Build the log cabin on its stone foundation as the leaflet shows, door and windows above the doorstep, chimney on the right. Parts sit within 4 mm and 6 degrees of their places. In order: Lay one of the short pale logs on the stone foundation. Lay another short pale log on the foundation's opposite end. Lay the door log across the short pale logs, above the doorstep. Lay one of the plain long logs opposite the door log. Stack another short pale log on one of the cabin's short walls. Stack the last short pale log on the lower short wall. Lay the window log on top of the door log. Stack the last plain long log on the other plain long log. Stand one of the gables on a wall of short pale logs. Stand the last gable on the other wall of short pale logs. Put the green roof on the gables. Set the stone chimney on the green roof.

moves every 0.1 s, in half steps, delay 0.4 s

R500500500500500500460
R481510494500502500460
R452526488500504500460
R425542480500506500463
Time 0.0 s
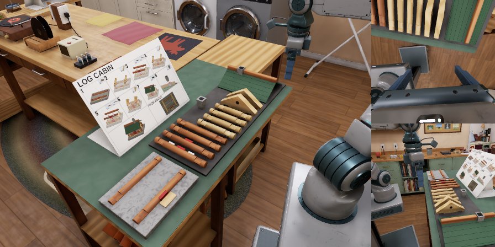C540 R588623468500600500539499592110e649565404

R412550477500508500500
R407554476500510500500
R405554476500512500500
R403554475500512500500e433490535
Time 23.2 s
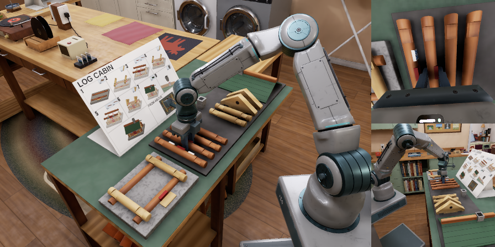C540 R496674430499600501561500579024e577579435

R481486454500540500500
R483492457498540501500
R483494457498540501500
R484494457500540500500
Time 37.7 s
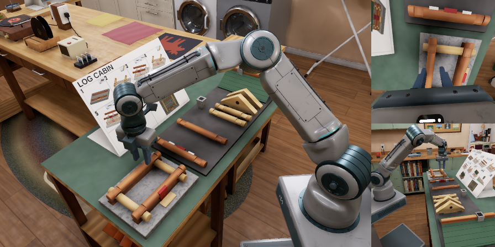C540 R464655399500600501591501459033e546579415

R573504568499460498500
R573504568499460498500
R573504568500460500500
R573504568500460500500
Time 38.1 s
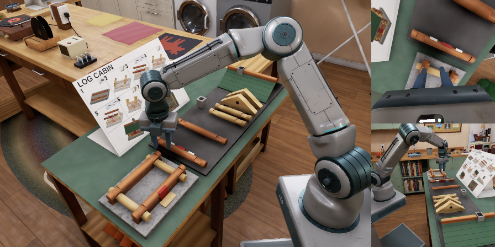C540 R480655415499600501600501490033e565575426

R573504568500460500500
R573504568500458500500
R573504568500458500500
R573504568500460500500
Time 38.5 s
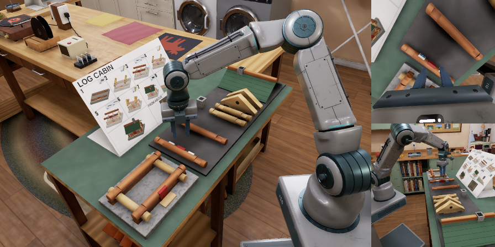C540 R495656428499600501598501519033e580574432

R573506568500460500500
R573504568500460500500
R571506569501460497500
R571506569501460497500e566530520
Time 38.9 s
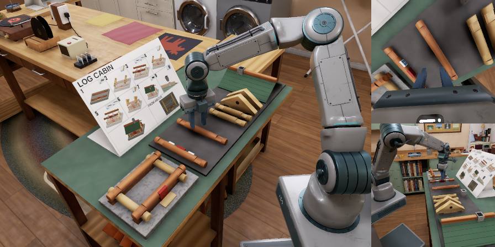C540 R508657441499600501590501543033e591575436

R570506567500462500500
R569508563500470500500
R550516547500482500500
R529522529
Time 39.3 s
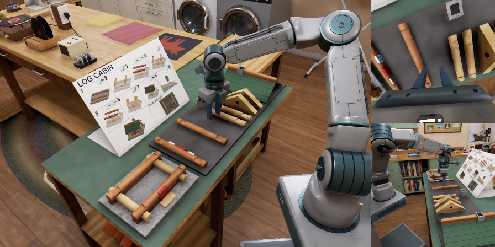C540 R524658456500600501572500569033e609581441

R513516514
R506506504502500499500
hold
hold
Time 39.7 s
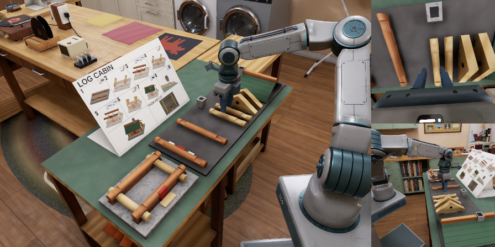C540 R535661466499600500562500579033e618585442

hold
R497516499
R497532499500498500500
R497540499
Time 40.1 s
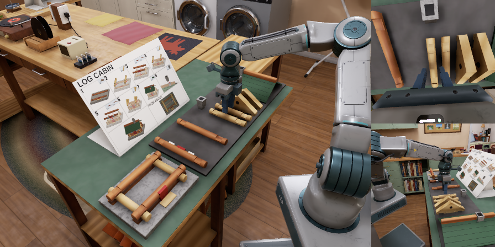C540 R536662467499600501562500579033e619586443

R499536498
R499530498
R500526500
R500520500
R502514499
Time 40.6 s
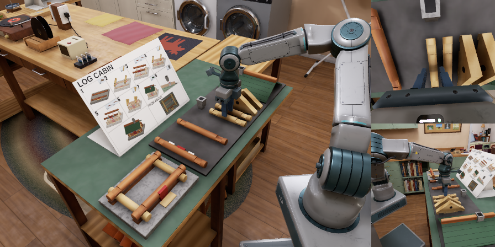C540 R535668467499600501561499579033e618588445

hold
R500502500
hold
R498500501500500500467
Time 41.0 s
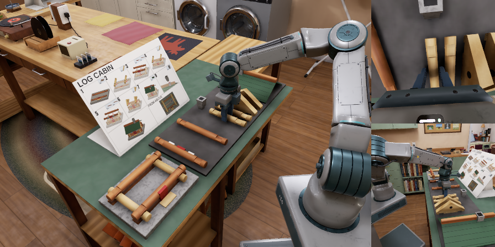C540 R535673467499600501561500579033e617590446

hold
hold
hold
hold
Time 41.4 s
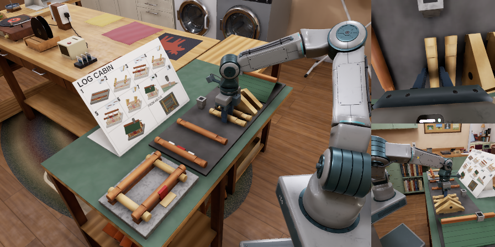C540 R536674467499600501561499579030e617590446

hold
R493470490
R481444478e494478487
R460442452
R441462430
R428476416
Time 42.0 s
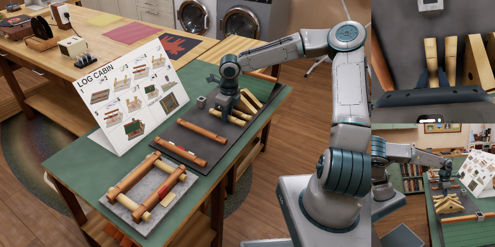C540 R535673467499600501561500579023e617590446

R427480413
R428484414
R428484414498500501500
R427486413
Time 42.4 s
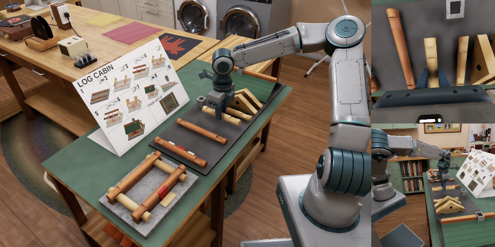C540 R526663456500600501561499579023e613585444

R427486413e424494489
R426486415e422498488
R426486415
R428486414
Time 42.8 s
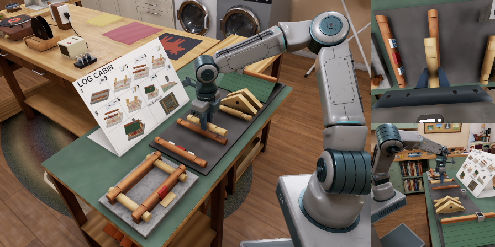C540 R512660438500600501561500579023e599580441

R429486412
R427486413
R428488414
R428488414
